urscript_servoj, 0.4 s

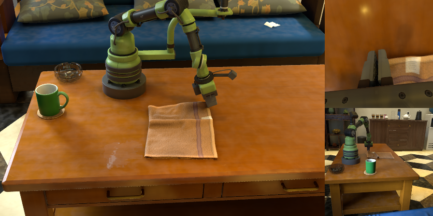R joints -54 58 100 52 15 83, 192 321 43, -1 31 -95, 100 6 0, 4. Camera 1489 35 866, -84 7 -54, 7 100 1
servoj([-0.9407, 1.0166, 1.7459, 0.9101, 0.2701, 1.4430])
rq_move(245)

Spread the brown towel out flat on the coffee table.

servoj([-0.8197, 0.9449, 1.9684, 1.6329, 0.3294, 0.5668])
rq_move(246)
